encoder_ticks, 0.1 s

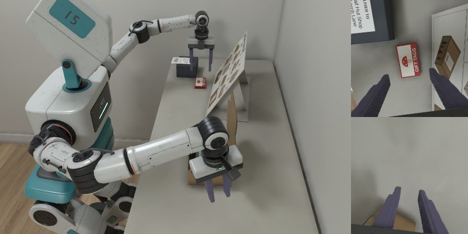R joints 119 41 -108 62 -66 93 -92, 576 -308 163, 10 15 -98, -91 -38 -15, 36. L joints 124 62 -121 57 -76 99 -98, 476 568 105, -1 -1 -100, 100 1 -1, 82. Torso joints 211. Base. Camera 548 -935 893, -11 80 -59, 99 12 -3
3402,2512,824,2758,1301,3111,997,36,3464,2757,667,2699,1180,3170,932,82,211,0,0,2048

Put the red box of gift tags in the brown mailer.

3402,2512,824,2757,1301,3111,997,36,3458,2748,659,2655,1177,3166,895,82,211,0,0,2048
